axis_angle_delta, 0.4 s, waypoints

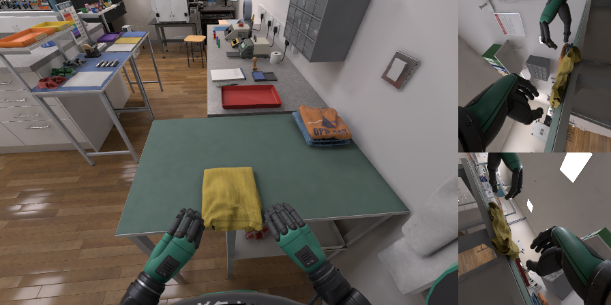R 294 -147 955, 92 11 -38, 23 61 75, 26, tips 15 26 125, 21 67 125, 4 67 126, -12 68 121, -28 70 109. L 296 72 960, 91 -13 -39, -18 73 -66, 26, tips 15 -26 124, 21 -67 126, 4 -67 126, -13 -68 121, -28 -70 110. Base. Head -5 45. Camera 91 -7 1428, 69 -6 -72, -9 -100 0

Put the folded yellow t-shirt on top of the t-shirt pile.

right position: 5.4 0.0 4.9; rotation: 0.09 0.99 -0.10 16.3; gripper: 3.9; thumb: 0.0 -0.7 0.0; index: 0.0 0.7 0.0; middle: 0.0 0.7 0.0; ring: 0.0 0.7 0.0; little: 0.0 0.7 0.0
left position: 4.4 1.1 4.8; rotation: -0.02 1.00 0.00 16.1; gripper: 3.0; thumb: 0.0 0.2 0.1; index: 0.0 -0.2 0.0; middle: 0.0 -0.2 0.0; ring: 0.0 -0.2 0.0; little: 0.0 -0.2 0.0
base: 0.0 0.0 0.0
head: -0.1 0.0
